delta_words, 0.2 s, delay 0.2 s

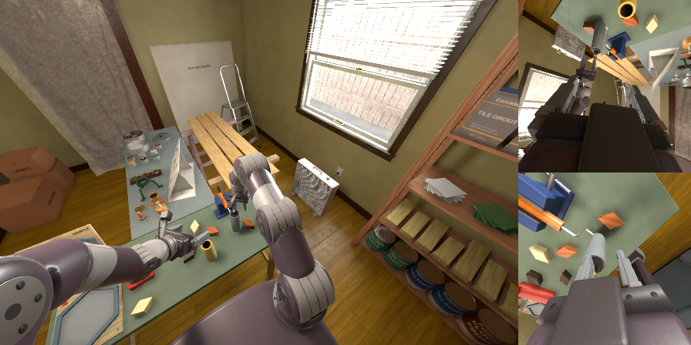R -99 761 553, -1 100 0, 99 1 -17, 43. L -237 570 306, 18 69 71, -97 -1 26, 94. Base. Camera 1809, 0 68 74, 100 0 0

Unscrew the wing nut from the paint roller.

R left 24 up 1 near 19 cw 3 open 1 L near 1 tipaway 0 B500500500
